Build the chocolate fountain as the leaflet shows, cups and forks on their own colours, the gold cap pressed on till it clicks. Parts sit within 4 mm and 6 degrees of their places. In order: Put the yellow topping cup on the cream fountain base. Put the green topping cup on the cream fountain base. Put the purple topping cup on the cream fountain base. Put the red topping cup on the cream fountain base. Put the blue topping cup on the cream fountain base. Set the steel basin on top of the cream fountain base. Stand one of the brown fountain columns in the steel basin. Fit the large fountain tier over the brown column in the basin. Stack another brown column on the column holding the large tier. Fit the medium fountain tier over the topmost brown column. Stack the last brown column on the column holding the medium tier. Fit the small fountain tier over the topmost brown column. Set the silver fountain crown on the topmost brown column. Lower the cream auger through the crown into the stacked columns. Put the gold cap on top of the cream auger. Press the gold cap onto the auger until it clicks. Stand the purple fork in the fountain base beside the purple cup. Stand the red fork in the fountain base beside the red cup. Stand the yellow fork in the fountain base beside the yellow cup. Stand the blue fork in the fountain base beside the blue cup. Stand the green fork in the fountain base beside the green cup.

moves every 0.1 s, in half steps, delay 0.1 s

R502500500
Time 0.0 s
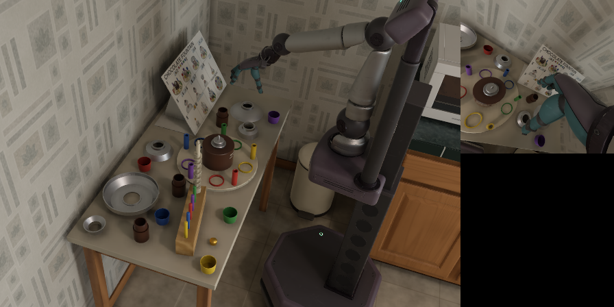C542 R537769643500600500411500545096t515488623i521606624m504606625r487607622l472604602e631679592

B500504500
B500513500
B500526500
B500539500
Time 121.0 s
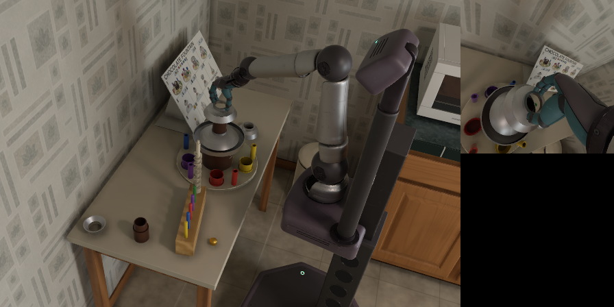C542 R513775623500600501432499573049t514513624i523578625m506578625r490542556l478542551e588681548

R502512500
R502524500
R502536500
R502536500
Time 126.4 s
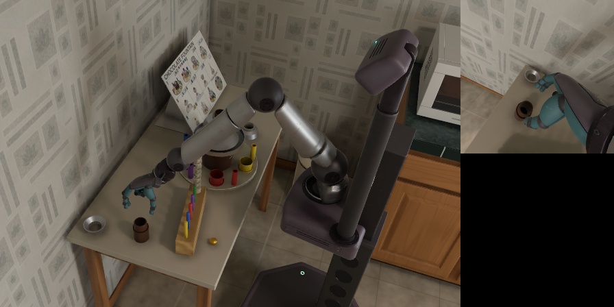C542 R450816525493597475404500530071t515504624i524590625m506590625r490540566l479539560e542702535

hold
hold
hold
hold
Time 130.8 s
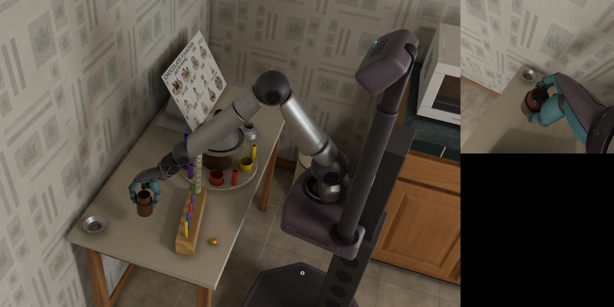C542 R455808531492597475405500530046t515516624i524577625m506577625r490542556l478542551e549696540

R567424596500514500500
R571438605500516500500
R573448610500514500500e585470551
R574452612500512500500
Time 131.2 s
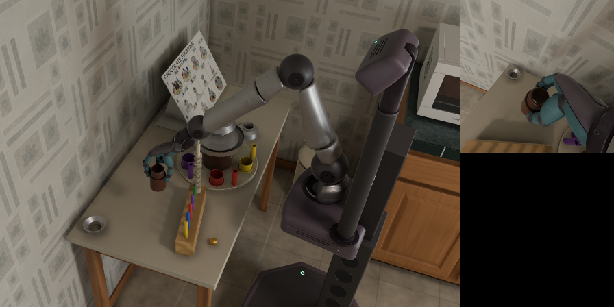C542 R467793549490597476407499538046t515516624i524577625m506577625r490543556l478542550e569686550

R576454612500510500500
R576454612498512500500
R576454612498512500500
R576456614500512500500
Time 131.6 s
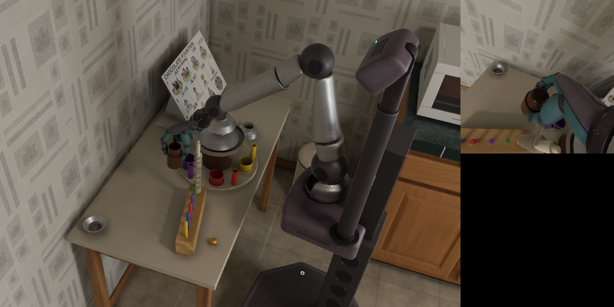C542 R479785568488596477410499544046t515516624i524577625m506577625r490543556l478542550e583683557

R576456614500510500500
R576456614500510500500
R576454614500512500500
R576454612500512500500
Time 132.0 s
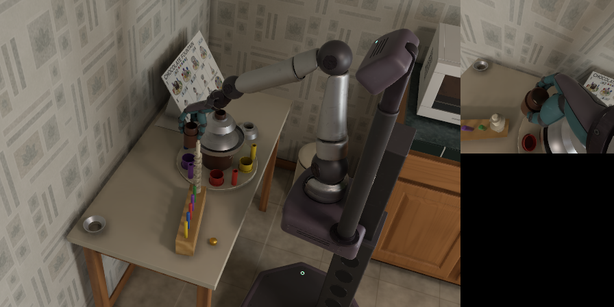C542 R492777588486596477413499550046t515516624i524577625m506577625r490543556l478542550e594682558

R574454612500512500500
R576456612500512500500
R575458610500512500500
R573462606500512500500
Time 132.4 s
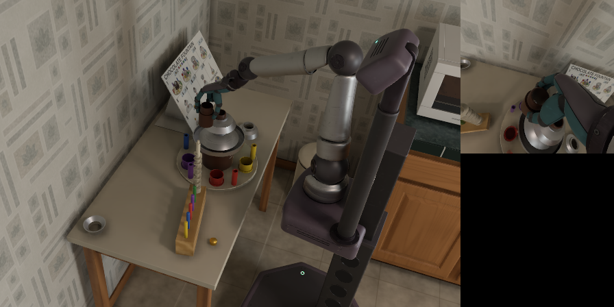C542 R503771605485596478417499555046t515516624i524577625m506577625r490543556l478542550e598681557

R560482587500510500500
R541510560
R521528532
R510524514
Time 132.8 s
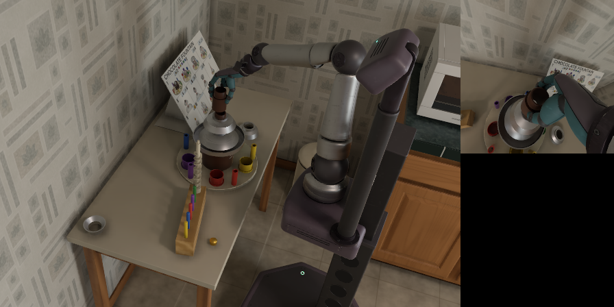C542 R513768622483596479420499560046t515516624i524577625m506577625r490543556l478542550e601682561

hold
R502500498500500500500
hold
hold
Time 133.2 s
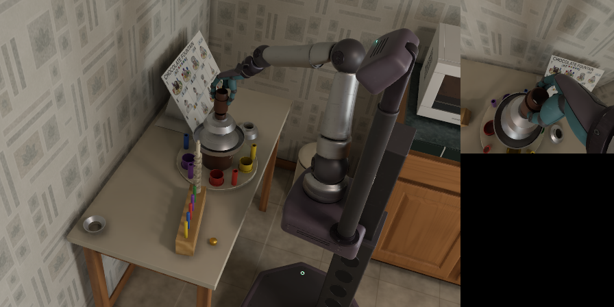C542 R514770623484596479420500560046t515516624i524577625m506577625r490543556l478542550e601683562

R502512498
R502528498
R500540498498500500500
R500540498
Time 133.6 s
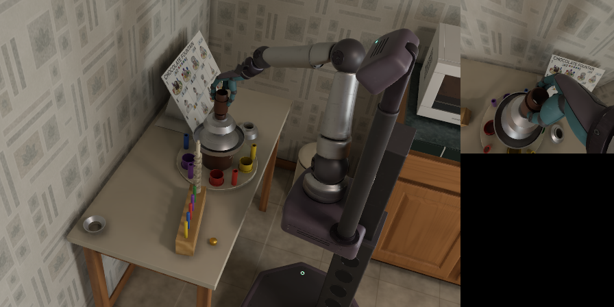C542 R514772623484596479420500560046t515516624i524577625m506577625r490543556l478542550e601683563

R500528500
R502514498
hold
R502500498
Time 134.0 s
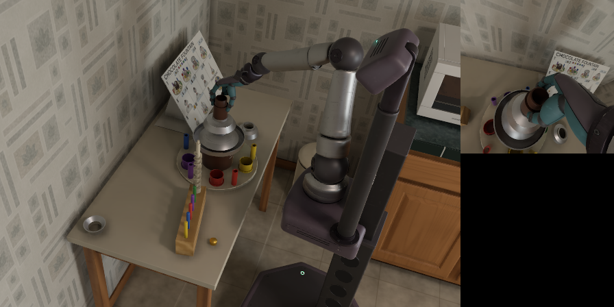C542 R514778623484596478420500560046t515516624i524577625m506577625r490543556l478542550e601684566

hold
Rt501516498i499492499m500492499
Rt500505500i500497500m500497500
Rt500499500i500501500m500501500
Rt500497500i500503500m500503500
Rt500496500i500505500m500505500
Rt500490500i500512500m500512500r500500503l500498504
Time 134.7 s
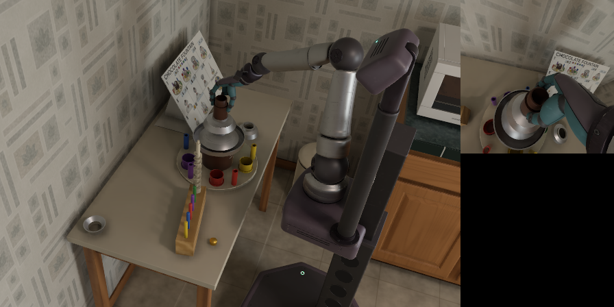C542 R514778623484596478420500560051t515513624i524579625m506579625r490543556l478542550e601684567

Rt500492500i500509500m500509500r500499504l500499503
Rt500495500r500498507l501498506
Rr500499504l501499502
Rr500501504l501498503
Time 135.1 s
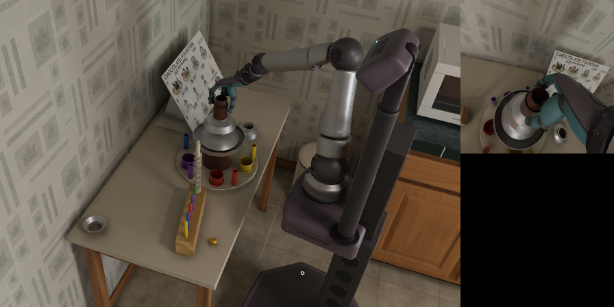C542 R514778623484596478420500560069t515505624i524589625m506589625r490541561l478540555e601684567

Rr500500502l501499503
Rr500500502
Rl500500502
Rr500499501
Rr500499501
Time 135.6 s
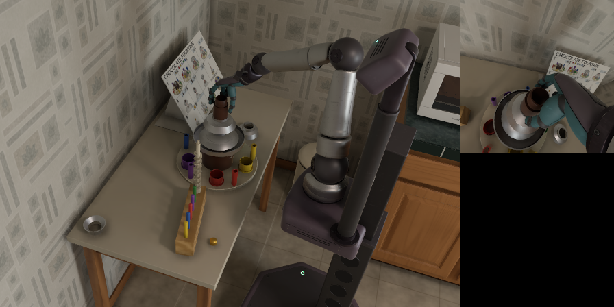C542 R514778623484596478420500560069t515505625i524589625m506589625r490540565l479539559e601684567

hold
R502496498r500500501
R502478498
R502452498
R502420500
R507404505t500497500i500504500m500504500
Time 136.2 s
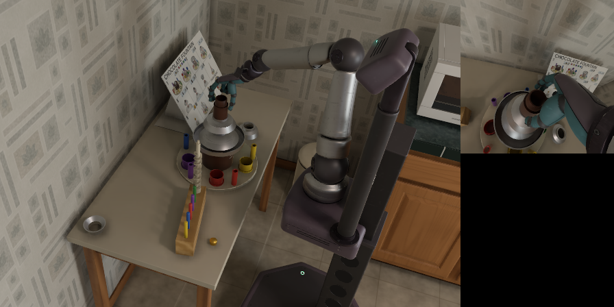C542 R514771623484596478420500560069t515505625i524589625m506589625r490541566l479539559e601683563

R520432526503508496500
R536482551505516493500t500497500
R547540569506522491500
R552574578508524489500
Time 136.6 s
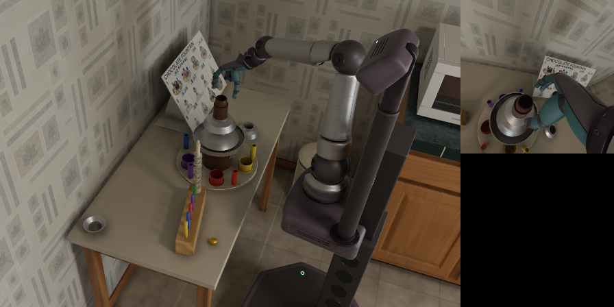C542 R518764628485597481424501565075t515502625i524592625m507592625r490541566l479539559e601682559

R554592578508524489500
R552596576510524489500
R554598576510524489500
R552598576510524489500
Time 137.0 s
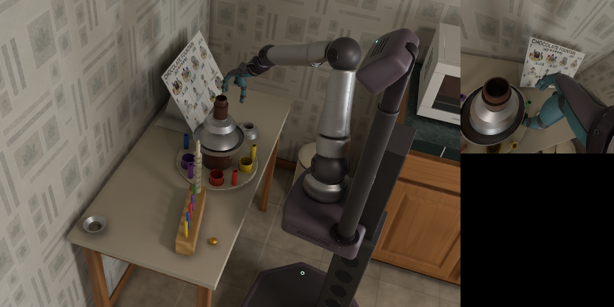C542 R527779642489599487434502575076t515502625i524592625m506592625r490541566l479539559e599685567

R554598578510524489500
R552598578510524491500
R554598576510524489500
R552598576510526489500
